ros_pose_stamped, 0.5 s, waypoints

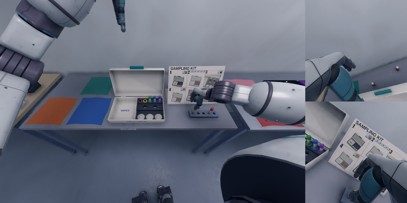R 479 -396 138, 0 0 -100, 97 -24 0, 44, tips 21 26 153, 30 90 155, 6 90 154. L 785 -22 530, -1 0 -100, -100 0 1, 119, tips 22 14 152, 30 -130 154, 6 -130 154. Base. Head -14 50. Camera 130 -19 673, 62 -15 -77, -24 -97 0
right_pose: {position: {x: 0.4791, y: -0.3959, z: 0.1383}, orientation: {x: 0.787, y: 0.616, z: 0.000, w: 0.001}}
right_gripper: {position: 0.0440}
right_thumb: {thumb_x: 0.0213, thumb_y: 0.0259, thumb_z: 0.1532}
right_index: {index_x: 0.0296, index_y: 0.0904, index_z: 0.1547}
right_middle: {middle_x: 0.0059, middle_y: 0.0902, middle_z: 0.1541}
left_pose: {position: {x: 0.7849, y: -0.0220, z: 0.5300}, orientation: {x: 0.706, y: -0.708, z: -0.002, w: 0.002}}
left_gripper: {position: 0.1190}
left_thumb: {thumb_x: 0.0215, thumb_y: 0.0136, thumb_z: 0.1519}
left_index: {index_x: 0.0299, index_y: -0.1296, index_z: 0.1536}
left_middle: {middle_x: 0.0058, middle_y: -0.1302, middle_z: 0.1545}
base: {forward: 0.0000, left: 0.0000, turn_left: 0.000}
head: {pan: -0.244, tilt: 0.873}

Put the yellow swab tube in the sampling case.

right_pose: {position: {x: 0.4670, y: -0.4197, z: 0.0963}, orientation: {x: 0.788, y: 0.616, z: 0.000, w: -0.001}}
right_gripper: {position: 0.0443}
right_thumb: {thumb_x: 0.0214, thumb_y: 0.0256, thumb_z: 0.1532}
right_index: {index_x: 0.0296, index_y: 0.0905, index_z: 0.1547}
right_middle: {middle_x: 0.0059, middle_y: 0.0903, middle_z: 0.1541}
left_pose: {position: {x: 0.7843, y: -0.0217, z: 0.5294}, orientation: {x: 0.707, y: -0.707, z: 0.000, w: 0.000}}
head: {pan: -0.245, tilt: 0.873}
